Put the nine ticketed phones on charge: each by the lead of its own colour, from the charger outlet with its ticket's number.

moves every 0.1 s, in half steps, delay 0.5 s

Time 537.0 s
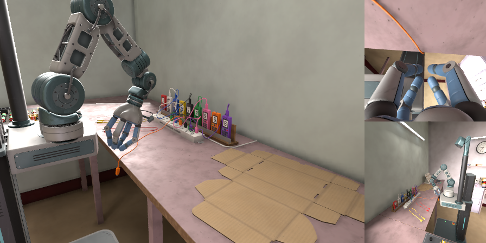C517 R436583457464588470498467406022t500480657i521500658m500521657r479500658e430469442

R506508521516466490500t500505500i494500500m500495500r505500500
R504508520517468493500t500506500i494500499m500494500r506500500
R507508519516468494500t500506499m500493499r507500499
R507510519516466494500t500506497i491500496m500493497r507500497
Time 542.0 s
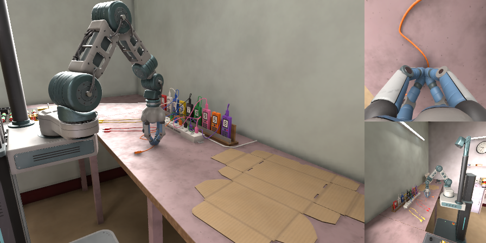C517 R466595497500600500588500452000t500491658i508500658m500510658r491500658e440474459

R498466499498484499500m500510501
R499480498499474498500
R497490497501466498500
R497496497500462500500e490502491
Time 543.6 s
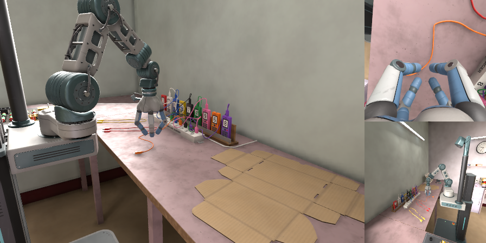C517 R463583495502600502598497519031t500475658i526500658m500525657r475500658e433468450

R492498491502462501500
R494498492502462501500
R494498492500462500500
R493498489500462500500
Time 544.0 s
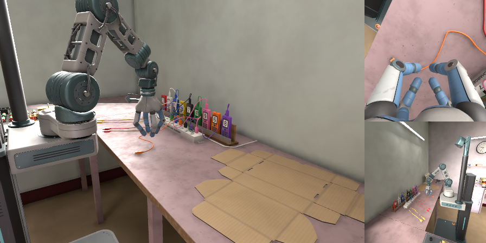C517 R462582494501600504589497546031t500475658i526500658m500525657r475500658e432467448

R492498491502460501500
R495498490502460501500
R495498490502462501500
R495498490500462500500
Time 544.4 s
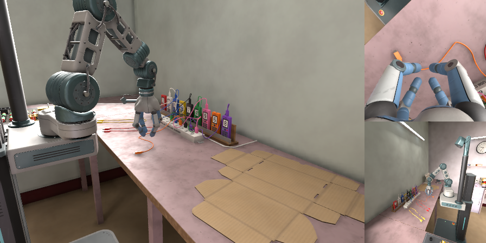C517 R460582492500600506572496569031t500475658i526500658m500525657r475500658e431466446

R495498490500462500500
R493498489501462502500
R493498489501462502500
R495498488502462501500
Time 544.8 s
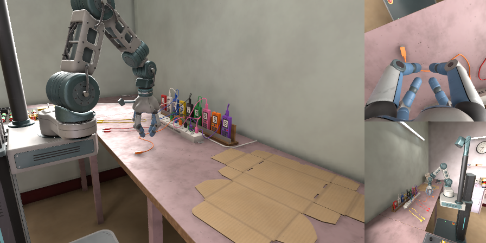C517 R459582490498600506549495587031t500475658i526500658m500525657r475500658e431466444

R495498490502462501500
R492500491503462503500
R492502493505462506500
R492502493505462510500
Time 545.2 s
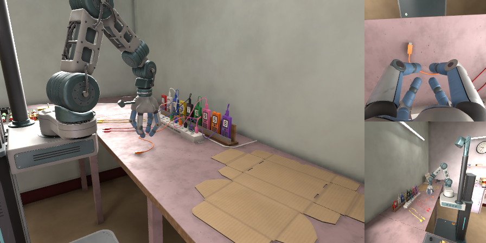C517 R458581488496600507522495597031t500475658i526500658m500525657r475500658e430465443

R489502495507464511500e511510499
R489504495507464512500e511514499
R489504495505464512500e515510505
R491504495505464512500
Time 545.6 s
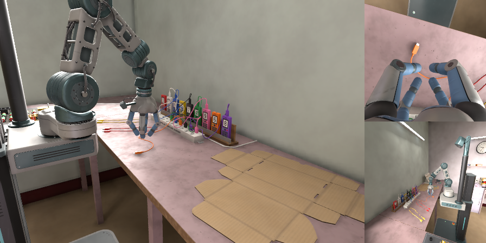C517 R456581486493600507494493600031t500475658i526500658m500525657r475500658e430465441

R492504498505464512500
R492504498502464513500
R490504497500464513500
R492506498500464513500
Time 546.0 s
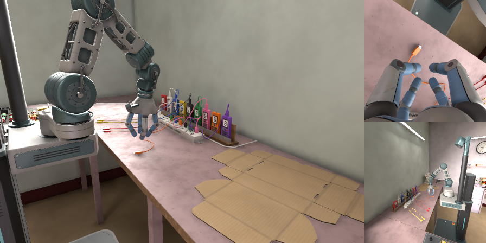C517 R454581485483598508468487594031t500474658i526500658m500525657r475500658e432466441

R492504498500464513500
R494504498500464515500
R494504498498462514500
R492506500498462512500
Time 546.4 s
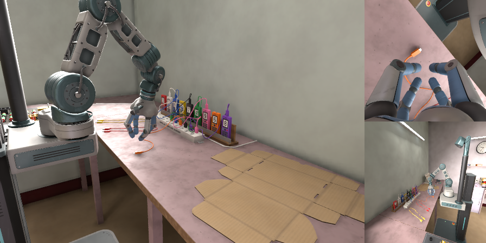C517 R451582484473596505445480581031t500474658i526500658m500525657r475500658e437468443

R492506500497464511500
R492504500497466511500
R494504500495468511500
R496502501496476507500
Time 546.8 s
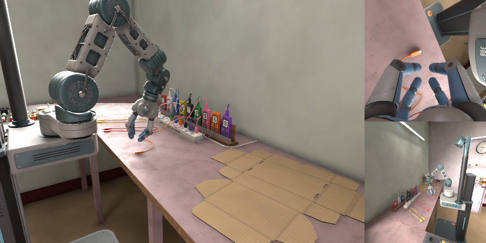C517 R450583483463593496428474564031t500474658i526500658m500525657r475500658e442470448

R496502499496484505500
hold
hold
hold
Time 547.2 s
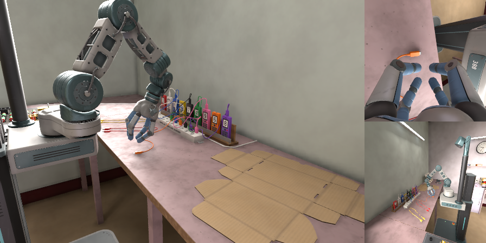C517 R448584482457589484416468543031t500474658i526500658m500525657r475500658e446473455

R504504495498502506500
R509508490495506511500
R516514482490510520500
R520518477488514528500
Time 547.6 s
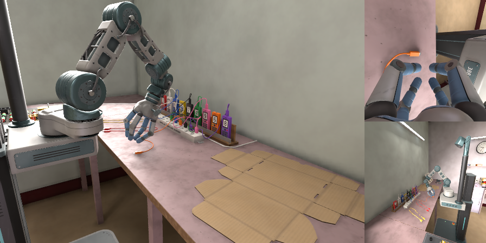C517 R447584482456587476412465533031t500474658i526500658m500525657r475500658e448475459

R523520473486516531500
R521522473487516529500
R517524478491512522500
R510522486495506515500
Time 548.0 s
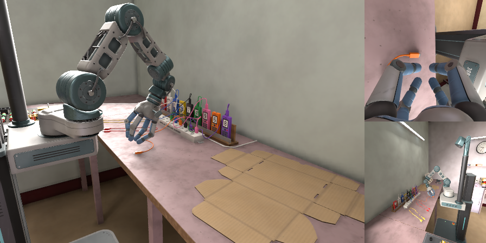C517 R448585481452584475414462535031t500474658i526500658m500525657r475500658e451476460

R504522493498502508500
R501520498
R500514500
R499512502
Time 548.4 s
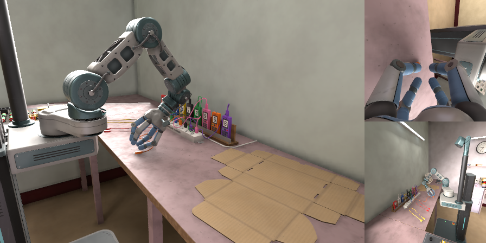C517 R452589476433570474428449548031t500474658i526500658m500525657r475500658e466487462

R499510502t500497501r497500501
hold
Rt500494502r494500502
hold
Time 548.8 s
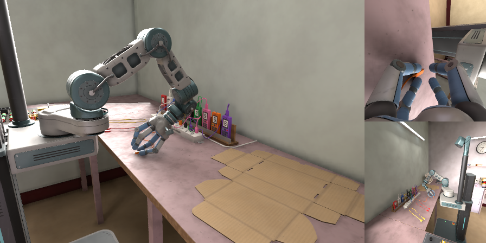C517 R453593474427564474434445551030t500476657i526500658m500525657r476500657e472493463

Rt500501502i494500500m500495500r500500502
Rt500506502i489500500m500490500r506500502
Rt500499501i495500498m500496499r501500500
Rt500498499i498500498r500500499
Rt500497499
Rm500501499
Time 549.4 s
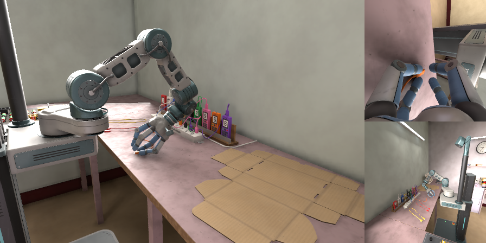C517 R453593474428564474434446551028t500478656i526500658m500525657r478500656e472493463

hold
hold
R500498500
R499492502
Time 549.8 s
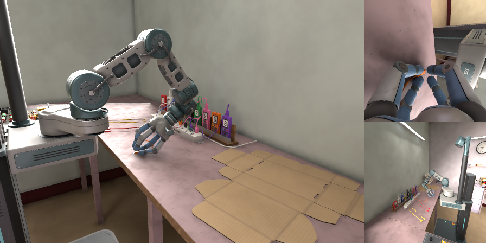C517 R453594474428564474434445551019t500481656i519500656m500519657r481500656e472494463

R497484503500502500500
R491478510t500501500i499500500m500499500r502500500
R482482524500504500500
R473492536500504500500t500502501i499500502m500499502r501500502
R466498544500506500500t500502501i499500502m500499502r501500502
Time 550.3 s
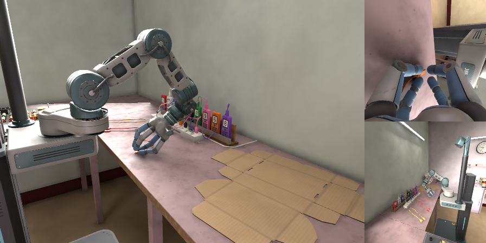C517 R453594474428564475434446551022t500479656i519500656m500520656r480500656e472493463

R463500547500506500500t500503501i498500501m500498501r502500501e494502527
R463500547500508500500t500504500i496500500m500496500r504500500
R466500542t500502500i496500499m500497499r503500499
R480500525499504502500t500502500i498500500m500497500r502500500
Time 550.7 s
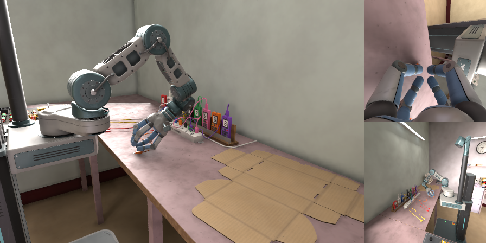C517 R450590477427564476435446553021t500480656i519500656m500520656r481500656e471490464

Rt500502499i497500499m500498499r503500499
R500500500502502501500t500501501i500500501m500499501r500500501
Rt500502499i497500499m500497499r503500499
Rt500500501i501500501m500500501r499500501
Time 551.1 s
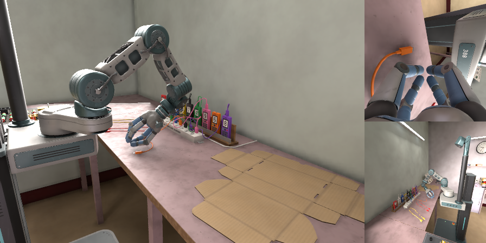C517 R442590487427565479437446556015t500483657i516500657m500517657r484500657e470490470

hold
R500496500501500498500t500489501i512500501m500511501r488500501
R501490502502500492500
R501482502505500485500m500509500r491500500
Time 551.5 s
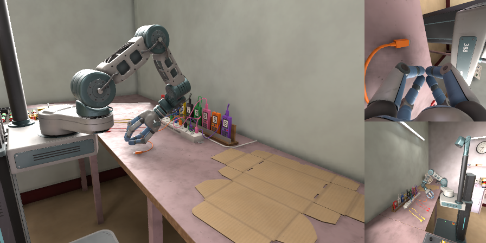C517 R441590490426564480438446556011t500485657i514500657m500515657r485500657e470490472

R503472503507500477500
R505462506507500469500
R506458508508500465500
R506458508509500463500
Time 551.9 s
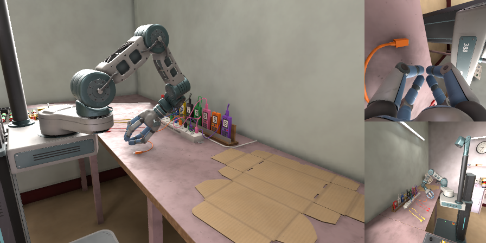C517 R441589490427565480437446556019t500480658i519500658m500519658r481500658e469489472

R507460506510500466500
R505464506509500471500
R505476506504500478500
R503486503502500488500
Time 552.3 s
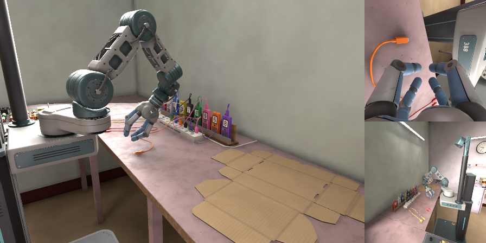C517 R442583491441579484428456554031t500475658i525500658m500525658r475500658e459479466

R502494501501500496500
hold
hold
hold
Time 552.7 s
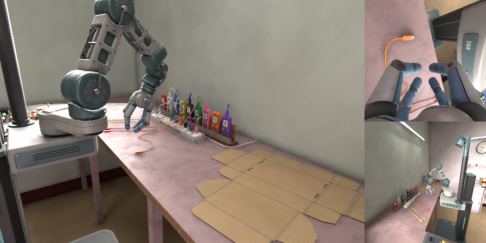C517 R444576492461591490419471551031t500475658i525500658m500525658r475500658e443468456

hold
R502498501
R506496502501502498500
R511494503499504498500
R517490505499504498500
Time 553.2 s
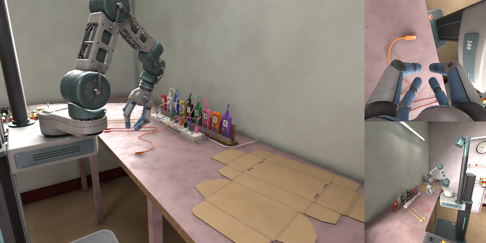C517 R444575492464593491418473551031t500475658i525500658m500525658r475500658e440467454

R521486506499506496500
R525482508500508494500
R529478509500508494500e499488502
R533476510497510495500e502488507
R534474512498510493500e498490506
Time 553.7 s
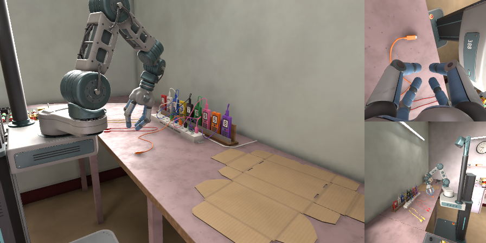C517 R445574493464593491419474552031t500475658i525500658m500525658r475500658e440467453

R536470511498512491500e495490503
R538466512498514491500e495490503
R540464512498516491500e492492506
R538462512497518491500e488492507
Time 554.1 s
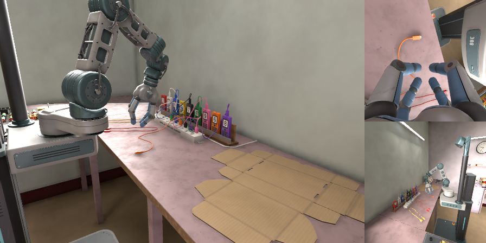C517 R451570494468594493421477557031t500475658i525500658m500525658r475500658e440465453

R536458511497520489500e483492507
R536456513497520489500e478492510
R532454512497522489500e475494513
R528452511497524489500e469496514
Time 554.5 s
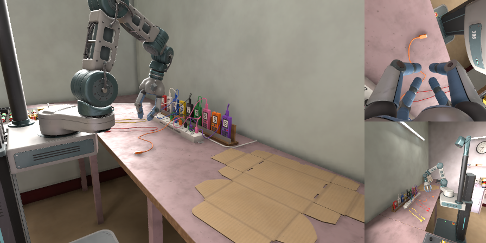C517 R459564497472596494425482564031t500475658i525500658m500525658r475500658e439463454

R522450509497526489500e464498516
R515452507497526491500e460500521
R507458506494528492500e458502529
R496468505489532495500e459502538
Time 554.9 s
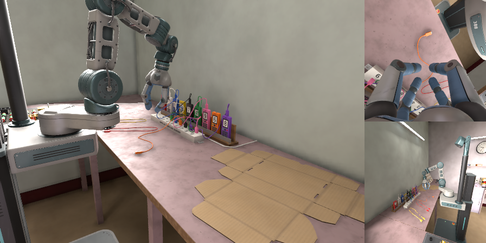C517 R467555499479598496434488574031t500475658i525500658m500525658r475500658e436461455

R482482505485536500500e465502548
R465500506479542508500e471500560
R449514503471546514500e476500572
R432522503465548519500e481498578
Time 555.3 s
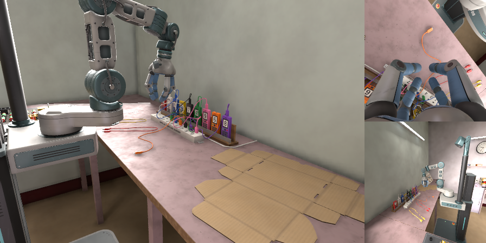C517 R472545501485599498448494585031t500475658i525500658m500525658r475500658e428461458

R416522502463550520500e481498578
R404520498460550521500e477498577
R396516498457554518500e476500574
R397514496452560513500e475500568
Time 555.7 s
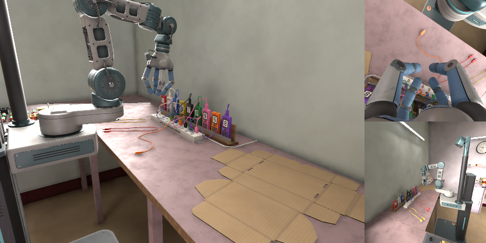C517 R469540502484598492473503596031t500475658i525500658m500525658r475500658e420461468

R412514492448572505500e480502561
R443518489444584491500
R475524486441590480500
R503528482443588474500
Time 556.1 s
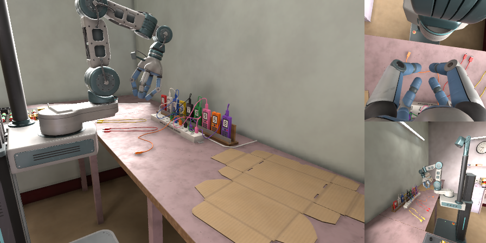C517 R451544502464591477507527596031t500475658i525500658m500525658r475500658e415461485

R518530480448582472500e521506515
R527530479450578470500e522506504
R528530475453576469500e520506502
R530530476457574470500e520506502
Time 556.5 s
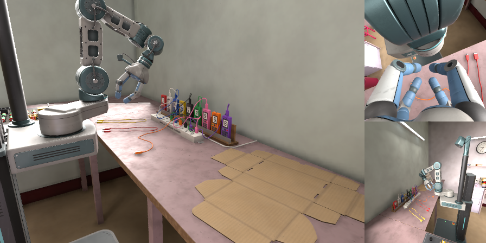C517 R433547500447579470550558565031t500475658i525500658m500525658r475500658e410461497

R528530475459572471500e519508499
R527528473460570473500
R525528472463568476500
R525528472465566477500
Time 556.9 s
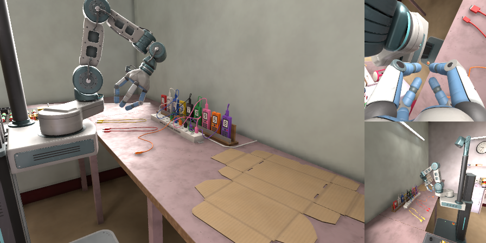C517 R435553496444579473582557498031t500475658i525500658m500525658r475500658e415463501

R523526471467564478500
R519524472468560480500
R517524472470558483500
R516524474472554483500
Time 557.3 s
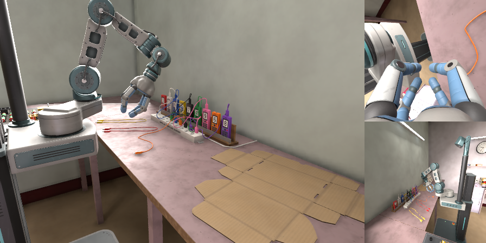C517 R441560491447582477574531440031t500475658i525500658m500525658r475500658e419465501

R514522475476550484500
R509520476477546485500
R509518476479542487500
R508516480483538488500
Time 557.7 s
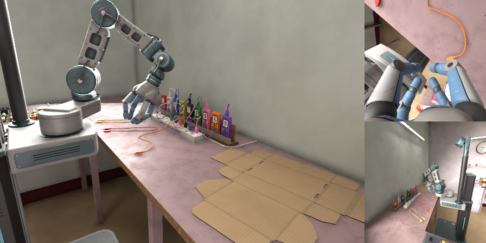C517 R446566485450584481539502408031t500475658i525500658m500525658r475500658e423467500

R508514481484534491500
R505512483486528492500
R504510487490524493500
R503508490491520495500
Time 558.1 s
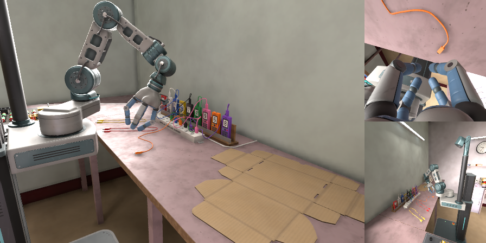C517 R449571480452586483501482402031t500475658i525500658m500525658r475500658e426469497

R503506490493514496500
R502504494497510497500
R501502498
R501502498498502499500
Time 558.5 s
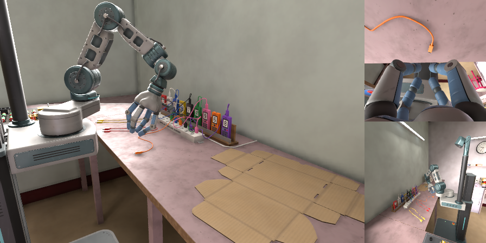C517 R451574475454588484475471408031t500475658i525500658m500525658r475500658e428470495

hold
hold
R499510502
R499522502502498501500
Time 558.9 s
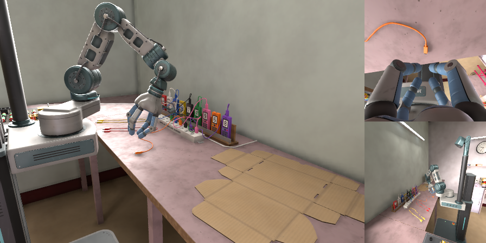C517 R451575474455588486463467413031t500475658i525500658m500525658r475500658e429470494

R500530500
R498528499
R498516499
hold
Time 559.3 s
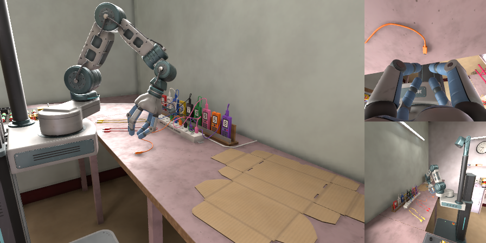C517 R451576473456588485462467414031t500475658i525500658m500525658r475500658e429470494

R500500500
hold
hold
R502504501498500506500
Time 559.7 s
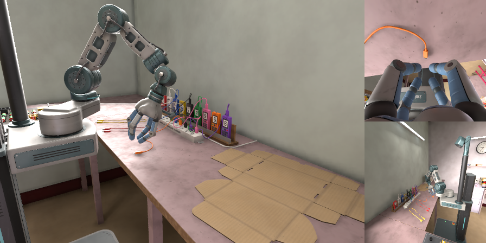C517 R451581474455588486463467413031t500475658i525500658m500525658r475500658e432472494

R504510501496500513500
R508518500493500523500
R508526502489500530500
R508530502487500536500
R506530502488500534500
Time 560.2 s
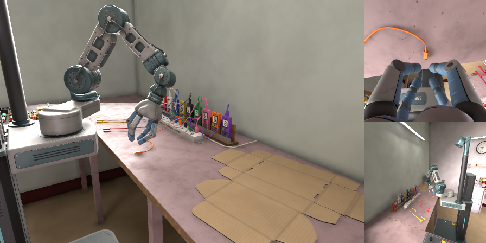C517 R451582474455588486463467413031t500475658i525500658m500525658r475500658e432472494

R506530502492500527500
R504526501495498517500
R502524501
R498520499499500502500
